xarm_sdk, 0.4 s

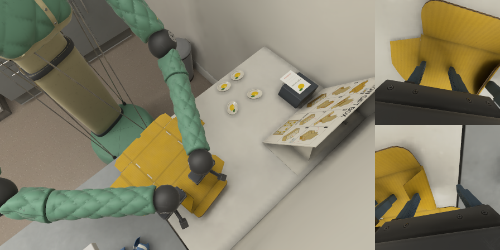R 799 -190 42, 0 -1 -100, -10 -100 1, 90. L 814 -24 15, 0 0 -100, -9 -100 0, 56. Base. Camera 961 -180 967, -32 30 -90, 81 58 -10
right.set_servo_cartesian([798.9, -190.0, 41.9, 179.7, 0.2, -5.6])
right.set_gripper_position(696)
left.set_servo_cartesian([814.4, -23.6, 14.7, -179.9, 0.2, -4.9])
left.set_gripper_position(431)
base.move(0.0, 0.0, 0.0)

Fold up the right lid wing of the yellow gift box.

right.set_servo_cartesian([799.7, -181.0, 13.1, 179.8, 0.2, -5.5])
right.set_gripper_position(697)
left.set_servo_cartesian([813.8, -21.4, 12.5, -180.1, 0.3, -4.9])
left.set_gripper_position(493)
